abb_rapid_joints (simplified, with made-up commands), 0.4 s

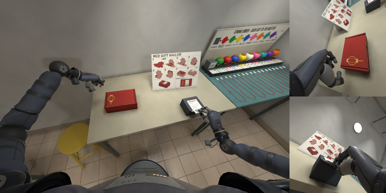R joints -7 75 -49 104 84 56 -18, 461 -368 865, 83 20 -53, 53 3 85, 0, tips 15 40 124, 24 51 125, 6 53 125, -10 40 60, -21 39 54. L joints 43 52 -30 91 77 -75 -25, 575 310 961, 0 0 -100, -71 71 0, 17, tips 17 -24 106, 17 -69 108, 6 -43 74, -10 -40 66, -21 -39 60. Torso joints 711. Base. Head 0 50. Camera 127 0 1418, 64 0 -77, 0 -100 0
T_ROB_R: MoveAbsJ [-6.6,74.6,-48.8,103.9,83.5,55.7,-17.9], v10, fine, tool0;
T_ROB_R: g_MoveTo 0.0;
T_ROB_R: Set_thumb [15.1,40.4,123.6];
T_ROB_R: Set_index [23.7,51.3,125.4];
T_ROB_R: Set_middle [6.2,53.0,124.6];
T_ROB_R: Set_ring [-9.6,39.9,59.6];
T_ROB_R: Set_little [-21.0,39.2,53.8];
T_ROB_L: MoveAbsJ [42.8,52.0,-29.6,91.3,77.4,-74.7,-24.6], v10, fine, tool0;
T_ROB_L: g_MoveTo 17.2;
T_ROB_L: Set_thumb [17.0,-24.2,106.3];
T_ROB_L: Set_index [16.9,-69.3,107.7];
T_ROB_L: Set_middle [6.2,-43.4,74.3];
T_ROB_L: Set_ring [-9.8,-40.0,66.2];
T_ROB_L: Set_little [-20.8,-39.0,60.0];
Set_torso [710.7];
Set_base [0.0,0.0,0.0];
Set_head [0.1,50.1];

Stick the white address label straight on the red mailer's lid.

T_ROB_R: MoveAbsJ [-8.1,80.8,-47.2,110.4,88.6,56.5,-20.0], v100, fine, tool0;
T_ROB_R: g_MoveTo 0.4;
T_ROB_R: Set_thumb [17.0,54.5,118.5];
T_ROB_R: Set_index [21.1,43.8,122.3];
T_ROB_R: Set_middle [5.5,45.6,121.0];
T_ROB_R: Set_ring [-9.5,40.8,56.8];
T_ROB_R: Set_little [-21.0,40.2,52.1];
T_ROB_L: MoveAbsJ [42.8,52.0,-29.7,91.3,77.4,-74.7,-24.6], v10, fine, tool0;
T_ROB_L: Set_thumb [17.0,-24.1,106.3];
T_ROB_L: Set_index [16.5,-69.1,107.6];
T_ROB_L: Set_middle [6.2,-43.5,74.7];
T_ROB_L: Set_ring [-9.9,-40.1,66.5];
T_ROB_L: Set_little [-21.2,-39.1,59.7];
Set_head [0.2,50.0];
